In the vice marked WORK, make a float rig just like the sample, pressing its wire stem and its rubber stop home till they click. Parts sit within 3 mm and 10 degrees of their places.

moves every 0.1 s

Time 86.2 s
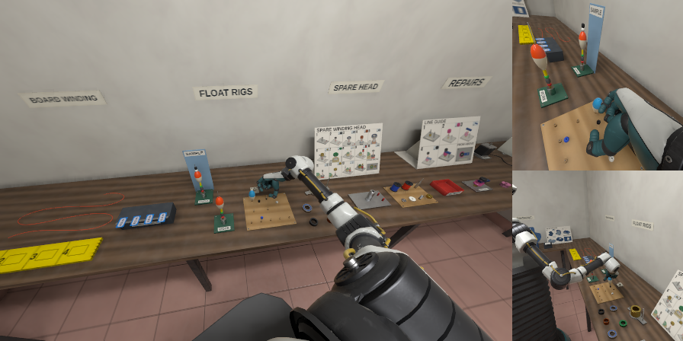C541 R516653381471589466424500565022t516519607i517568607m506543574r490540565l478539559e575609307 E466540

R536523512504500497500t501504499i500502500m500500501r500500501
R529527509503501497500t501503500l500500501
R519530505t500502500
R512530503
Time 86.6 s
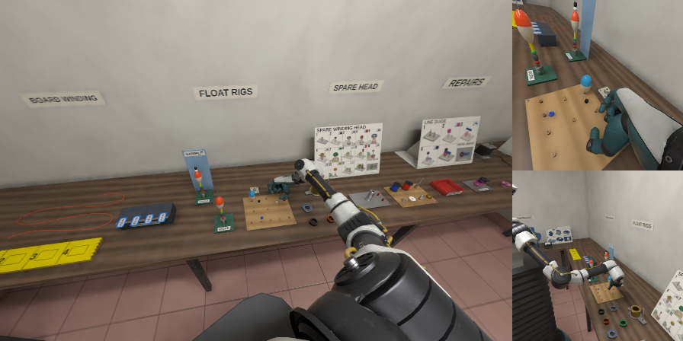C541 R529664386473591469425500566018t517523607i517570607m506543574r490540566l479539560e575608308 E466540

R505525501
R501518500
R499509499
hold
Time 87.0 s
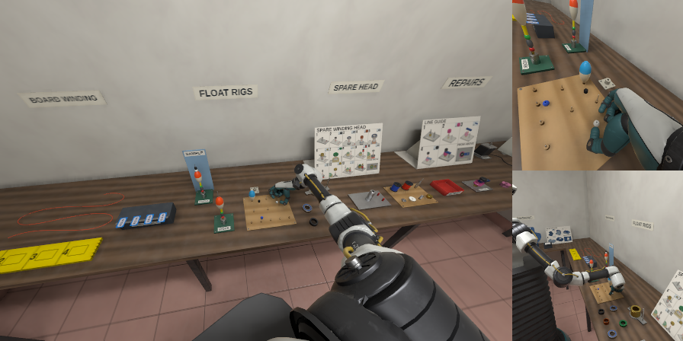C541 R530673386473591469425500566018t517524606i517570607m506543575r490540566l479539560e570610309 E466540

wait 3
R500498499
hold
R500497499
R500497499
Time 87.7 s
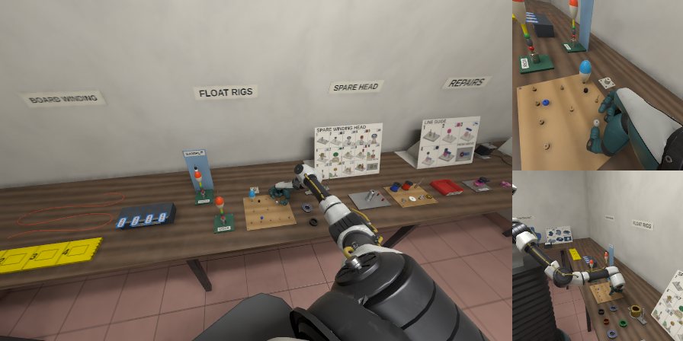C541 R530672386473592470425500566018t517524606i517570607m506543575r490540566l479539560e570610309 E466540

hold
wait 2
R499503499t501511500i501489500
R499508499t500502500i500498500m500500499r500500499
R499510499500500501500t500502500i500497500m500501500r500501500
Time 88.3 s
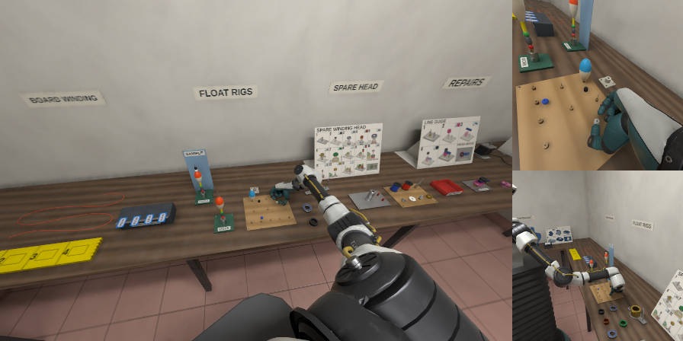C541 R530674386473591469425500566009t517530607i518564608m506543574r490540566l479539560e568611309 E466540

R499507499t500503500i500499500r500501500
Rt500499499i501495499m500500499r500500499l500500499
R499500498t500501500i500496500m500499500r500499500l501500500
Rt500503500i500496500m500500501
